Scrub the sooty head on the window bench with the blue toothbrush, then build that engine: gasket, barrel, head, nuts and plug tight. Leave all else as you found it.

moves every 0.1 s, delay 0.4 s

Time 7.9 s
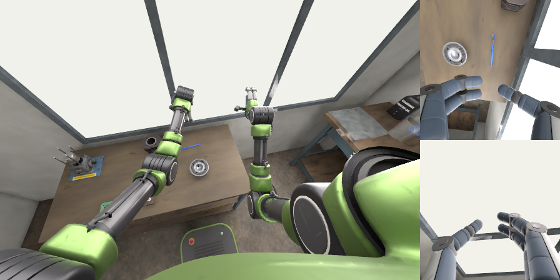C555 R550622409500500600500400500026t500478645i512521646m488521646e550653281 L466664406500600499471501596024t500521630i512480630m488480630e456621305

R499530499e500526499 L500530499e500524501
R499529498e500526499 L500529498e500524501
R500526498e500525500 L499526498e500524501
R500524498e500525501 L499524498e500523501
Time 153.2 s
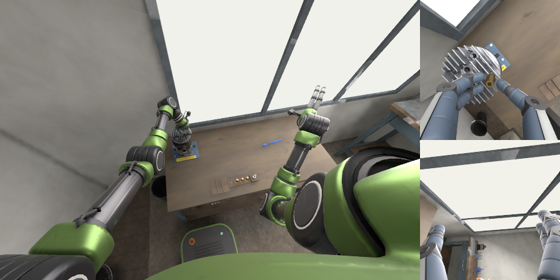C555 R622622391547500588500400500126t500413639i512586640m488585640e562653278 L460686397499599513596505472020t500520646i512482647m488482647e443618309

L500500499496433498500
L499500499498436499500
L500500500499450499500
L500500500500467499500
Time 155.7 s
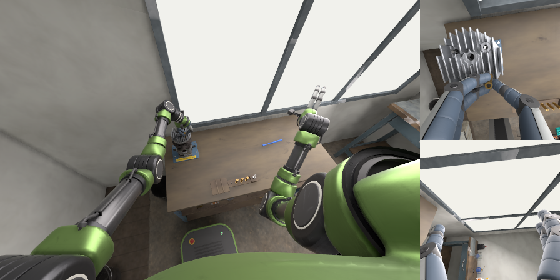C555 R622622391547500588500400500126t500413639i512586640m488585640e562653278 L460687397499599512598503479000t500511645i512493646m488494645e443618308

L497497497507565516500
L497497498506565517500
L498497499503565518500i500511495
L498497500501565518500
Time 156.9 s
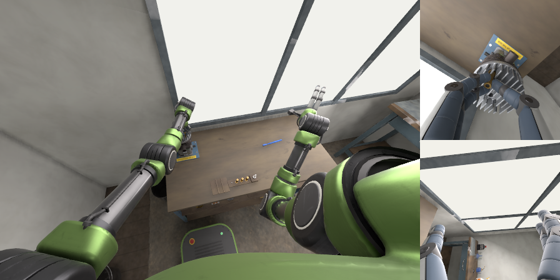C555 R622622391547500588500400500126t500413639i512586640m488585640e562653278 L459687397505598518412513454000t500510645i512493646m488493646e457614310

L500496500495568505500
L500496500496568503500
L500496499496568501500
L500496499497563499500
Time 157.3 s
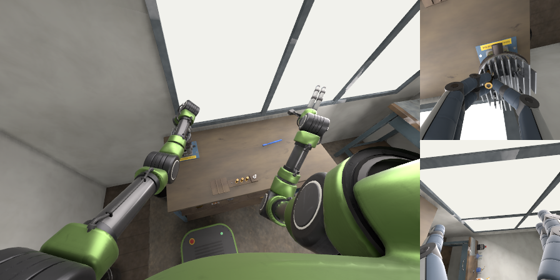C555 R622622391547500588500400500126t500413639i512586640m488585640e562653278 L459687397503600505405501531000t500511645i512493646m488494646e457623303

L500496499498544499500
L499496499500523499500
hold
hold
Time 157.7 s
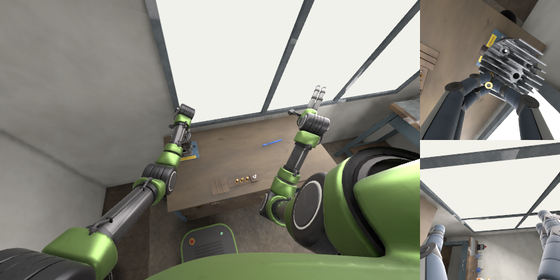C555 R622622391547500588500400500126t500413639i512586640m488585640e562653278 L460687397500600496458504590000t500511646i512494646m488495645e452630297

hold
L499496498501495500500t500490495i500506497m500504498
L499496498502488500500t500497498i500502499m500501499
L499496498503474500500t500501500i500499500m500499500
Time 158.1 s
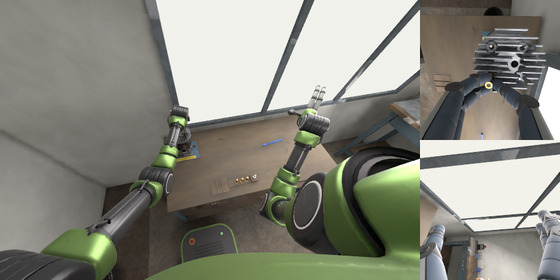C555 R622622391547500588500400500126t500413639i512586640m488585640e562653278 L460687397499600494486505599000t500511646i512494646m488495645e451630296

L498496497504459500500t500502500i500498500m500498500
L498496497505446500500t500503500i500496500m500497500
L498498497506439499500t500503500i500495500m500497500
L498499498507435498500t500506500i500491501m500491500
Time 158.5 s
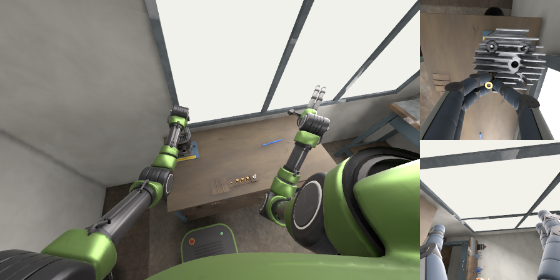C555 R622622391547500588500400500126t500413639i512586640m488585640e562653278 L460687397499600495473504596002t500513646i512493646m488493646e452630296

L499499498507433497500m500491500
L499498498508433495500t500502500
L498497497508433493500i500497500m500498500
L498497496509434491500
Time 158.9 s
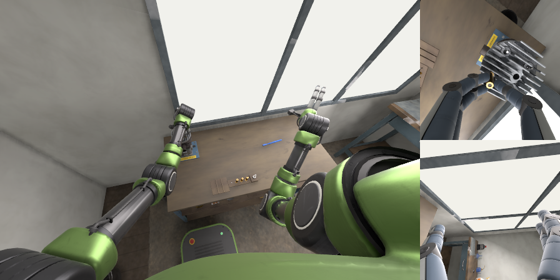C555 R622622391547500588500400500126t500413639i512586640m488585640e562653279 L459686397502600501424501565010t500516646i512489646m488488646e455626301

L498496496508434489500
L499496496508434487500
L499496496507435485500
L499498496505435484500
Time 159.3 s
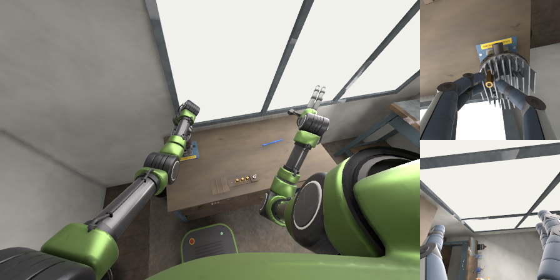C555 R622622391547500588500400500126t500413639i512586640m488585640e562653278 L459686397504599513401505489021t500520646i512483646m488481646e457617308

L499498496503436483500
L500498497500436483500
L499498498497436483500
L500499499495435483500
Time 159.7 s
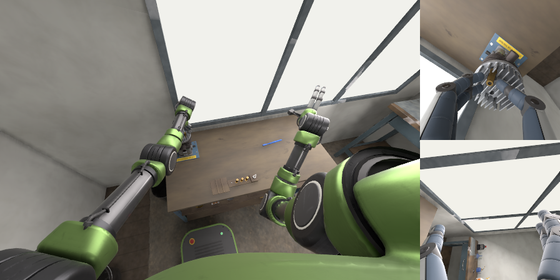C555 R622622391547500588500400500126t500413639i512586640m488585640e562653278 L459686397504597526440523423021t500519646i512482646m488482646e454613311

L500499499493435484500
L500500499491435485500
L500500499490435486500
L499501499490434488500
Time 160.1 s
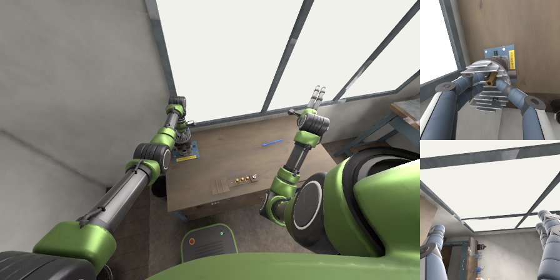C555 R622622391547500588500400500126t500413639i512586640m488585640e562653278 L460685397501596527526526407021t500519646i512482646m488482646e448613312

L500501499490434490500
L500500500491434492500
L500500500492434493500
L500501499493433495500
